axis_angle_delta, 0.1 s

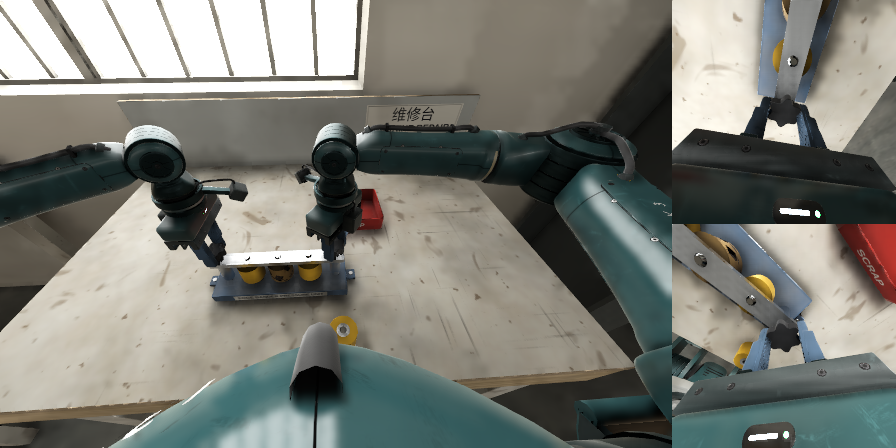R 404 -21 107, -1 1 -100, 82 -58 -1, 37. L 405 220 110, 0 0 -100, -100 3 0, 37. Base. Head -3 45. Camera 111 -5 464, 71 -4 -70, -6 -100 0

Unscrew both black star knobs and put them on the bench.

right rotation: 0.32 -0.04 0.95 0.2; gripper: 2.7
left rotation: 0.00 0.07 1.00 0.3; gripper: 0.0
base: 0.0 0.0 0.0
